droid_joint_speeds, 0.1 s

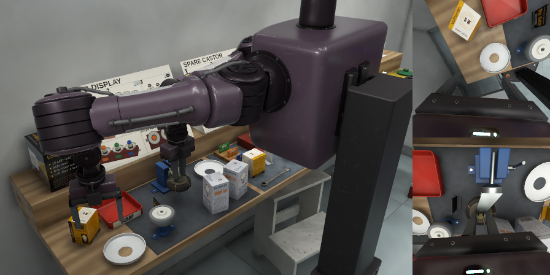R joints 77 1 -102 71 -74 -8 -20, 456 52 117, 0 0 -100, 1 -100 0, 21. L joints 98 73 -122 106 -66 -4 -89, 405 379 154, -1 0 -100, -50 -86 0, 97. Torso joints 901. Base. Camera -343 743 810, 62 -63 -47, -72 -69 -1

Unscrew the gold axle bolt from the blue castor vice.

[0.04, 0.00, -0.04, 0.02, 0.02, 0.07, 2.13, 0.81, 0.02, 0.01, 0.01, 0.01, -0.03, 0.01, 0.00, 0.12, -0.009, 0.000, 0.000, 0.00]
